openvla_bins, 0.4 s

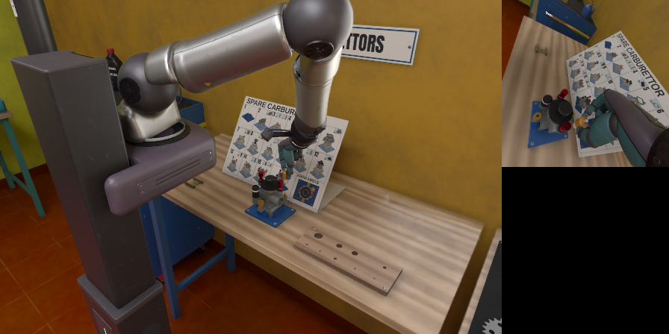R 106 16 1020, 2 88 48, -24 -46 85, 7, tips 15 30 124, 15 61 125, 7 45 63, -10 43 56, -22 42 51. Base. Camera 657, -2 -87 -48

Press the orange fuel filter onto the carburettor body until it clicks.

127 132 130 129 128 128 0 128 131 126 129 124 126 128 128 128 128 128 128 128 128 128 128 128 128
